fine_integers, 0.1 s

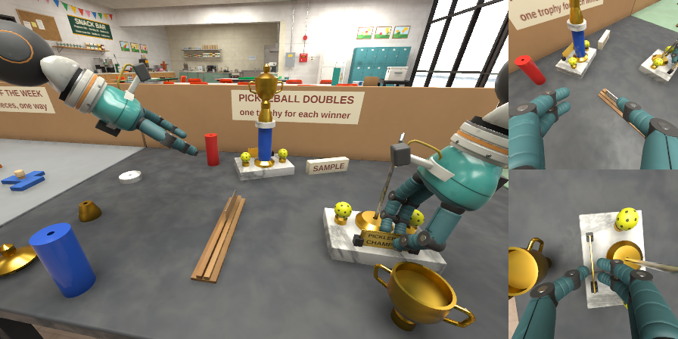R 472 -168 818, 7 28 -96, 100 -8 5, 11, tips 0 -15 145, 12 13 147, -12 14 146. L 563 216 916, 53 -57 -63, -74 -68 -1, 67, tips 0 43 145, 12 -42 147, -12 -41 147. Base. Head 9 26. Camera 198 14 1049, 89 14 -44, 16 -99 0
47153,-16772,81839,-21675,-20213,-3653,1118,0,-1492,14519,1151,1321,14664,-1152,1350,14644,56282,21575,91557,23478,-10369,11170,6713,0,4255,14537,1152,-4199,14690,-1152,-4137,14680,0,0,0,1559,4549

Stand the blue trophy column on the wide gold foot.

47154,-16767,81850,-21673,-20215,-3657,1402,0,-1624,14515,1152,1529,14670,-1152,1481,14647,56280,21572,91587,23478,-10370,11171,6764,0,4283,14538,1151,-4235,14692,-1152,-4173,14682,-5,20,0,1576,4530
